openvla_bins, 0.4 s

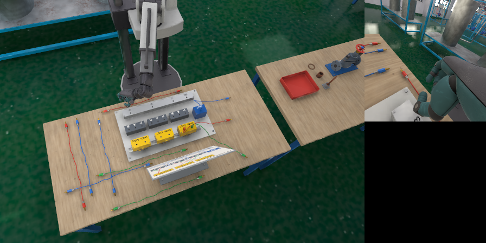R -380 -116 1539, -38 61 70, -76 -64 14, 9, tips 18 28 104, 18 68 105, 6 36 86, -9 32 78, -18 32 71. Base. Camera 2276, 9 -43 -90

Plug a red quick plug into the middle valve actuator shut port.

70 139 156 106 154 191 26 128 128 128 128 128 128 128 128 128 128 128 128 128 128 128 128 128 128
